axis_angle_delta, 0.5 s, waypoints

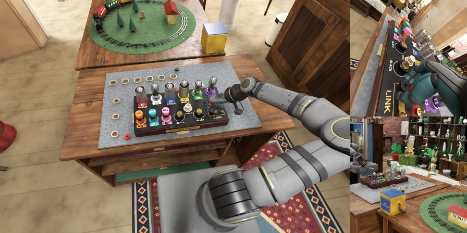R 439 -91 91, 0 0 -100, 56 83 0, 32, tips 13 17 105, 18 61 105, 4 61 105. Base. Head -9 56. Camera 9 147 726, 55 -8 -83, -15 -99 0

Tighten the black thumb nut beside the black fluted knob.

position: -0.1 0.0 -0.2; rotation: 0.00 0.00 1.00 56.3; gripper: 1.9; thumb: 0.0 0.7 0.0; index: 0.0 -0.1 0.0; middle: 0.0 -0.7 0.0
base: 0.0 0.0 0.0
